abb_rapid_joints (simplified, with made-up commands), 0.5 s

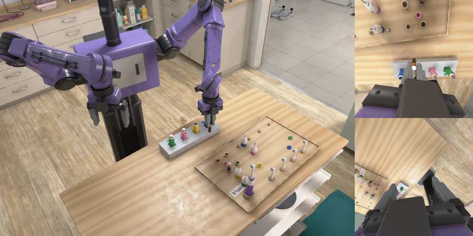R joints 152 28 46 94 109 104 -137, 475 -159 366, -1 0 -100, -57 -82 0, 94. L joints 153 31 14 119 -34 -56 44, 442 255 148, 1 0 -100, -11 -99 0, 13. Torso joints 787. Base. Camera 1244 -270 1004, -69 32 -65, 46 89 -5
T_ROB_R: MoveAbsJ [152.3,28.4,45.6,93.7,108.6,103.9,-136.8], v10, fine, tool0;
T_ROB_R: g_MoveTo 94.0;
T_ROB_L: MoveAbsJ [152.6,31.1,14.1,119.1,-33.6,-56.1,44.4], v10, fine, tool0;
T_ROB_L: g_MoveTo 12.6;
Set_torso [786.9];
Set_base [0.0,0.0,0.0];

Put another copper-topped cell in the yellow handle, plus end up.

T_ROB_R: MoveAbsJ [152.2,28.4,45.6,93.6,108.5,103.8,-136.8], v10, fine, tool0;
T_ROB_L: MoveAbsJ [163.8,29.6,10.9,136.9,-37.0,-49.5,52.1], v200, fine, tool0;
T_ROB_L: g_MoveTo 0.0;
